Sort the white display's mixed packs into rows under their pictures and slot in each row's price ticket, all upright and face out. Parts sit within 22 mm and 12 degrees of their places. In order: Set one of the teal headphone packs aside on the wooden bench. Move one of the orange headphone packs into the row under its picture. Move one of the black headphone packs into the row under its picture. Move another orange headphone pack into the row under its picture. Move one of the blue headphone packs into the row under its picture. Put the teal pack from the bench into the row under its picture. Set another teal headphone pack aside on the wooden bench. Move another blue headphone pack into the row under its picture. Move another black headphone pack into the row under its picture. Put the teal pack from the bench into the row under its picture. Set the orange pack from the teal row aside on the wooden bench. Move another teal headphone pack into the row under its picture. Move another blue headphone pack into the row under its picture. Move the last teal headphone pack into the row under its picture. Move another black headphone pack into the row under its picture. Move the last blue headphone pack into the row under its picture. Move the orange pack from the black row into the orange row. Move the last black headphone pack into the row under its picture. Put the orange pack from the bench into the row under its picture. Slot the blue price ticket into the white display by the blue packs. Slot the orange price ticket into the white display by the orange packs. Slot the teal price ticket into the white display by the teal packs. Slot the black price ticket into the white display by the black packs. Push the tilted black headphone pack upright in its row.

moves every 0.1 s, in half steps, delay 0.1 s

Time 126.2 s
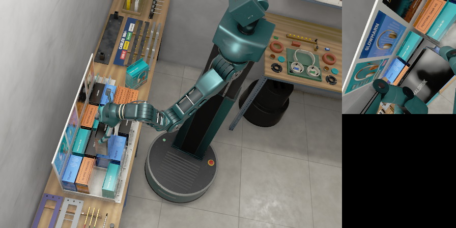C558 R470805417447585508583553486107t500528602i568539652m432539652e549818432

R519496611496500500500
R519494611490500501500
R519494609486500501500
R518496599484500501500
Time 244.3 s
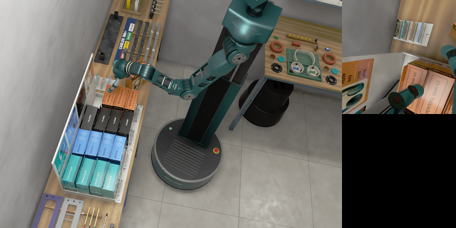C558 R478839504453585525574553459116t500535635i571541653m429541653e573835487

R560502587500518500500
R560500587500518500500
R560500587502520500500
R560500587502520500500
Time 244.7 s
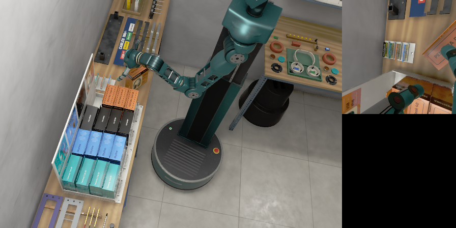C558 R491839523457585531568553449116t500535635i571541653m429541653e581838493

R558506583500518500500
R549514572500514500500
R532524547502510498500
R516532521
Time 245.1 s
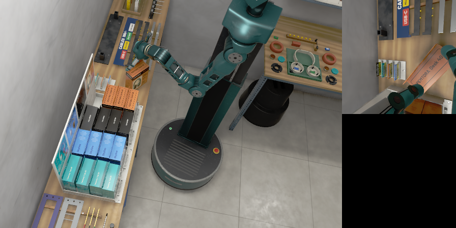C558 R502842539461585536562553442116t500535635i571541653m429541653e588840497

R503524506
R500510500
hold
hold
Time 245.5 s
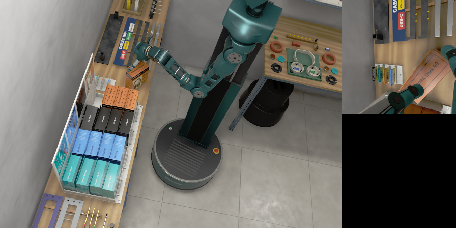C558 R503845541462585537561553442116t500535635i571541653m429541653e591841497

hold
hold
R498500498
hold
hold
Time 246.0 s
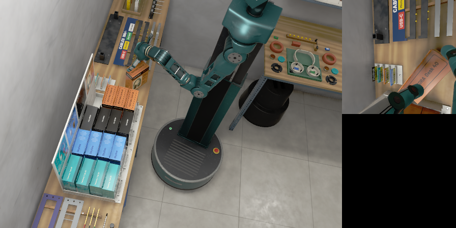C558 R503845541462585537561553441116t500535635i571541653m429541653e590841497

hold
R502516498500502502500
R502532498
R502546498500502500500
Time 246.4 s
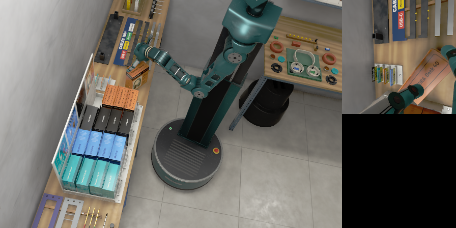C558 R503848541462585537561553441116t500535635i571541653m429541653e591841496

R500550498
R500544500
R500534500
R500520500
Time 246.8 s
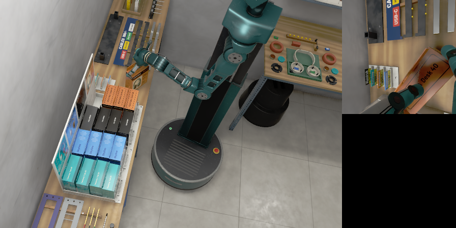C558 R503856540462585537560553441116t500535635i571541653m429541653e595842495

hold
hold
Ri500500499
Rm500500499
Ri502501498
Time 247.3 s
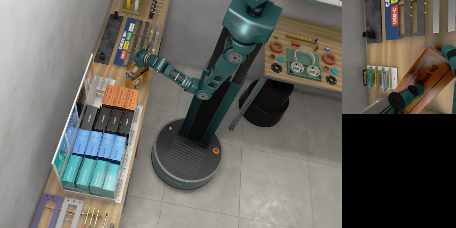C558 R503859540462585537560553441116t500535635i571541653m429541653e596842495

Ri502501498m501500499
Ri499500499m502499500
Ri496498501m503498500
Ri494497502m503498500
Ri494496502m503498500
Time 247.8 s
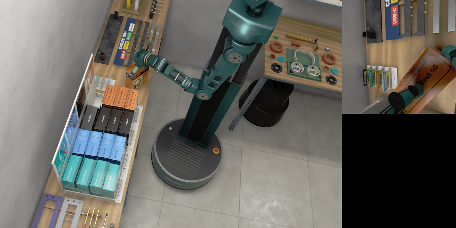C558 R503859540462585537560553441114t500535635i571541651m431540652e596842495

Ri491495503m505497501
Ri491495503m507496502
Ri491495503m509495503
Ri491495503
hold
